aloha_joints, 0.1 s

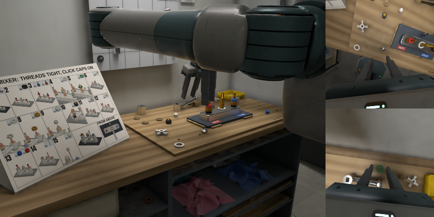R joints 82 23 -84 65 -111 74 -139, 839 -171 60, 34 2 -94, 5 -100 0, 49. L joints 93 21 -87 120 -86 91 -53, 471 23 149, 1 -1 -100, 48 -88 1, 48. Torso joints 654. Base. Camera -225 639 398, 81 -50 -29, -53 -85 0
[1.629, 0.369, -1.520, 2.088, -1.504, 1.597, -0.921, 0.38, 1.425, 0.397, -1.459, 1.135, -1.943, 1.294, -2.426, 0.38, 0.654, 0.000, 0.000, 0.000]

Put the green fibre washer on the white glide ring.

[1.593, 0.517, -1.529, 2.195, -1.528, 1.601, -1.181, 0.38, 1.424, 0.398, -1.459, 1.136, -1.944, 1.292, -2.425, 0.38, 0.654, 0.000, 0.000, 0.000]
